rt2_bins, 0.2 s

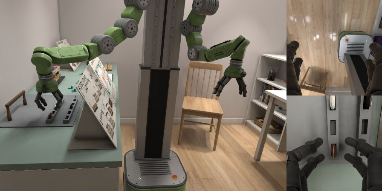R 339 -625 81, -21 0 -98, -2 100 0, 40, tips 18 -28 147, 18 28 147, -18 28 147, -18 -28 147. L 351 294 167, 0 0 -100, 0 -100 0, 126, tips 18 74 147, 18 -74 147, -18 -74 147, -18 74 147. Base. Camera 1360 -318 502, -93 14 -33, 12 99 6

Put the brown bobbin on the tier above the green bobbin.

0 128 128 125 128 128 128 175 128 128 128 128 128 128 128 128 128 128 128 128 128 128 128 128 128 128 0 128 128 128 128 128 128 128 128 128 128 128 128 128 128 128
